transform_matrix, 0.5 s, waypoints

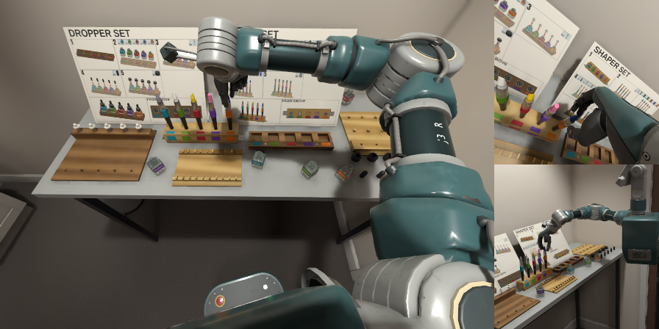R 587 -82 172, 6 1 -100, 93 -38 5, 28, tips 15 26 124, 24 69 125, 6 68 125, -10 41 62, -22 40 57. Base. Camera 123 -21 532, 53 -14 -83, -25 -97 0
matrix: 0.374 0.926 0.055 0.587 0.927 -0.375 0.013 -0.082 0.033 0.046 -0.998 0.172; gripper: 0.028; thumb: 0.015 0.026 0.124; index: 0.024 0.069 0.125; middle: 0.006 0.068 0.125; ring: -0.010 0.041 0.062; little: -0.022 0.040 0.057
base: 0.000 0.000 0.000

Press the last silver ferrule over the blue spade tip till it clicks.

matrix: 0.336 0.941 0.042 0.560 0.942 -0.337 0.007 -0.086 0.021 0.037 -0.999 0.248; gripper: 0.060; thumb: 0.015 0.009 0.124; index: 0.024 0.084 0.126; middle: 0.006 0.084 0.126; ring: -0.010 0.041 0.066; little: -0.021 0.039 0.060
